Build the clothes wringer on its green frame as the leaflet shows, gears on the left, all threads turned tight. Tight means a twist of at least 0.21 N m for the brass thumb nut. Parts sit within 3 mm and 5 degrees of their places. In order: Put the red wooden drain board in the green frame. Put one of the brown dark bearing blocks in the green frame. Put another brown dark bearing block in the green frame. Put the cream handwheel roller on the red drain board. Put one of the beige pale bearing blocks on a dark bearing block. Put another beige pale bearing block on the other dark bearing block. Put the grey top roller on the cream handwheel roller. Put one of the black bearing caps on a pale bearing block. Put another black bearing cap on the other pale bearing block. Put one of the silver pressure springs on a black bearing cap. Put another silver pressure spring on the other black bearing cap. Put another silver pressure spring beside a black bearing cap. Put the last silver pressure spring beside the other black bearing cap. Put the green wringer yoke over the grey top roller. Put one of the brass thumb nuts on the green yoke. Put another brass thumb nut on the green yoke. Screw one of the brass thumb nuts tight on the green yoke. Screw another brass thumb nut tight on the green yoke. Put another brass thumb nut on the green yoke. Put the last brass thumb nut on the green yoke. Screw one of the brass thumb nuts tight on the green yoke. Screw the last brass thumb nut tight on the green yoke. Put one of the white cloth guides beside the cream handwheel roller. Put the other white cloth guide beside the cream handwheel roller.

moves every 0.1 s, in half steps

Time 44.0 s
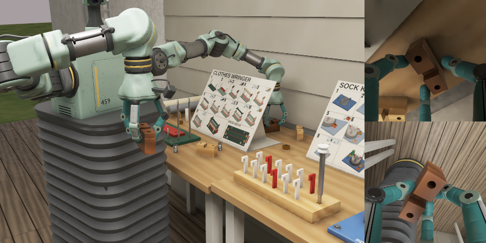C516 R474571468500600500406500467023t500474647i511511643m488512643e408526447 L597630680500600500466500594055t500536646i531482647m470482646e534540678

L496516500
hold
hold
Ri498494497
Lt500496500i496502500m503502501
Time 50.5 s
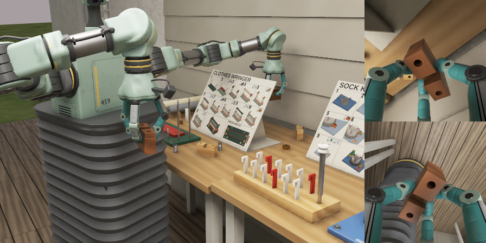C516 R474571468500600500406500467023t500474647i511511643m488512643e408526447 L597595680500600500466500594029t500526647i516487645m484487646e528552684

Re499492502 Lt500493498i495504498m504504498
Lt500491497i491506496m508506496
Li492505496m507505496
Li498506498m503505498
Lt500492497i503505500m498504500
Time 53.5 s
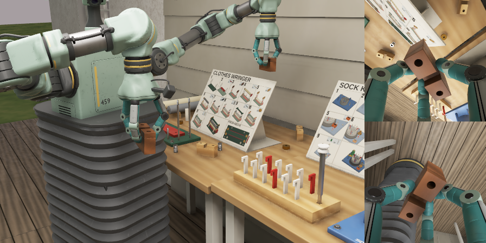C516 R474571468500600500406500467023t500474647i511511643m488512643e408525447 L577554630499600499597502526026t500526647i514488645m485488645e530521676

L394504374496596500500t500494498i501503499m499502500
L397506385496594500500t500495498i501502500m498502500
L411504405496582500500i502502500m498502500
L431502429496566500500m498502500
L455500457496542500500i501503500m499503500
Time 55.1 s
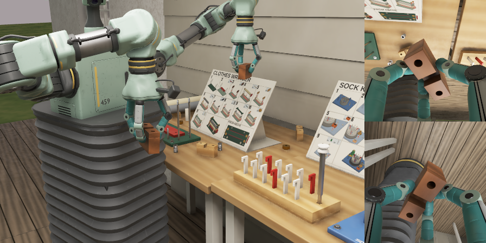C516 R476571470499600500407500464023t500474647i511511643m488512643e410525448 L554556609498600497590501457028t500526647i515488646m484487646e527516677

B463494560
B457493569
B454492576
Lm499502500 B452491579
B452491579
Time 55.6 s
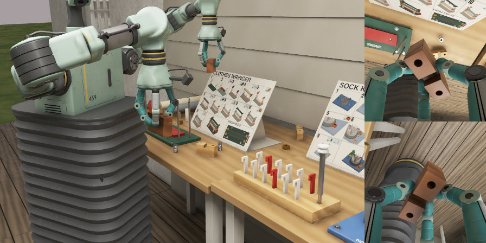C516 R481571498500600500419500442023t500474647i511511643m488512643e424525459 L522556652499600496598500480030t500526648i517487646m483487646e483516709

B454492575
B458493569
B465494558
B473496545
B482498530
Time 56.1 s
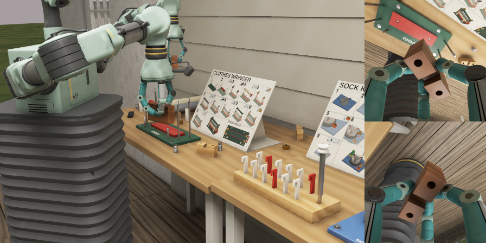C516 R481570522500600500433500425023t500474647i511511643m488512643e434525472 L487556681500600496600500502030t500526648i517487646m483487646e437516728

L505498496502500501500 B491500515
B498504511
B500512519
B500521535
B499531550
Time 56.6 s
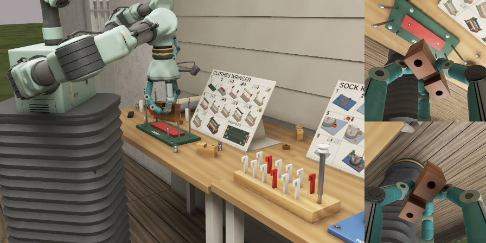C516 R486572532500600501439500421023t500474647i511511643m488512643e442525480 L480556691499600498599501510030t500526648i517487646m483487646e426515736

B498539562
B497544571
B497547577
Rt500511496i500494500m500494499 B497548580
B497547578
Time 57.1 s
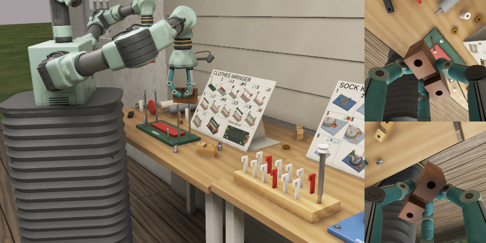C516 R500571582500600500460500408023t500474647i511511643m488512643e471525519 L456556735500600497594501534030t500526648i517487646m483487646e393516764

B497544572
B498539563
Rt500509496i502495499m498495499 B498532551
Rt500509497m498496500 B499523537
Rt500508497i503496500m497496500 B499513521
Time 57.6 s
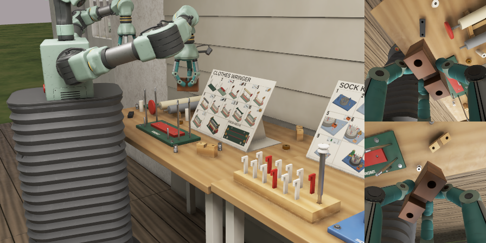C516 R503571625500600499479499402023t500474647i511512643m488511643e486525556 L429556766501600496585501552030t500526648i517487646m483487646e362515780

Rt500510496i501494499m500495499
Rt500512495i498493498m502494498
hold
Rt500513495i497493497m503493497
L495500506
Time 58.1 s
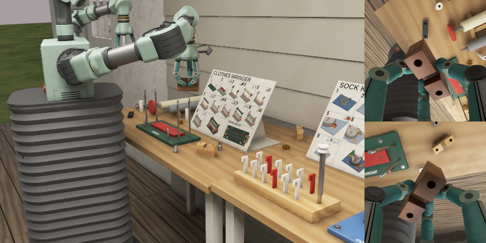C516 R503571625500600500481500402023t500474647i511511643m488511643e487525559 L427556765501600497585501553030t500526648i517487646m483487646e360515781

Rm503493498
Rm503493498
Rt500514494i497493497
hold
Rt500513495i497493498
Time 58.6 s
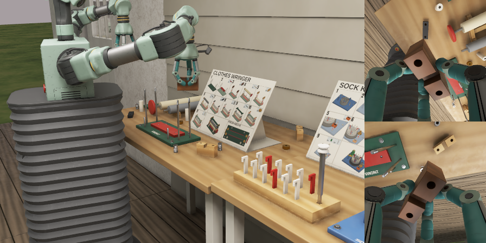C516 R503571626500600500481500402022t500474647i510511643m488511643e487525559 L427556766501600497585501553030t500526648i517487646m483487646e359516781

Ri498493498
hold
R497498501500498500500 L496500500500502500500
R495506513502486501500 L485510503500514500500
R492514529502470501500 L472528510501532498500
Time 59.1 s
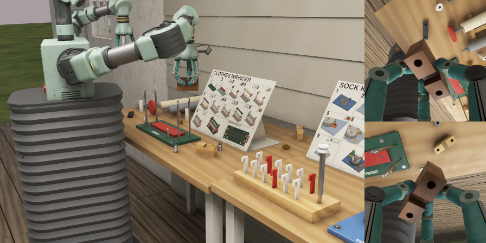C516 R503571627500600500482500402022t500474647i511511643m488511643e488525560 L427556767501600497586501552030t500526648i517487646m483487646e359516781

R485526560505448503500 L456558520501550498500
R481532580506432501500t500512495m502494498 L446584526499562497500e466632527
R480532579506434501500 L451588525501558498500e487658529
R482526562504448500500i499493498 L467578517501546498500e516668526
R484520544504460500500i498493498e510510528 L478564511501534498500e520638513
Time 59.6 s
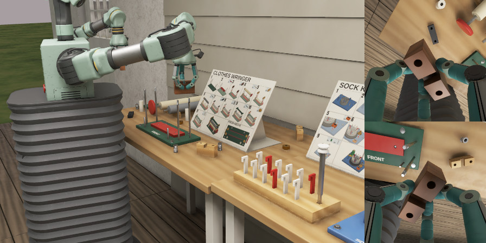C516 R500577641498600502523503403022t500474647i511511643m488511643e492528570 L418572772502600497599499517030t500526648i517487646m483487646e355542786

R488518532504466500500e510512532 L481558506500526500500
R487518529506466501500 L477562506500526500500
R486518531504466500500 L475586510500530500500
R486518531504466500500 L476616512501538498500e457582478
R488512523503474499500 L491634500501550498500e462568478
